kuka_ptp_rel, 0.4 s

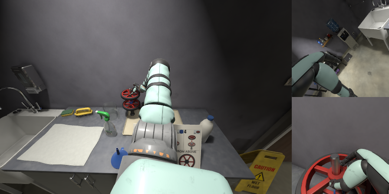R joints -2 113 -69 76 -82 -31 -65, 261 -788 258, 73 15 -67, 20 -98 0, 23, tips 12 15 104, 12 63 105, 5 38 53. L joints 11 128 21 81 155 -103 41, 350 435 658, 0 0 -100, -100 0 0, 81, tips 13 10 103, 18 -89 104, 3 -90 105. Torso joints 448. Base. Head -80 33. Camera 6 -89 700, 14 -82 -55, -99 -17 0

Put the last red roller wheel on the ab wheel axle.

R: PTP_REL {A1 0.25, A2 -8.16, A3 0.55, A4 -4.69, A5 3.19, A6 -0.56, A7 -6.82}
R: GRIP(7.5)
L: PTP_REL {A1 0.03, A2 -0.07, A3 -0.02, A4 -0.02, A5 -0.03, A6 -0.04, A7 -0.02}
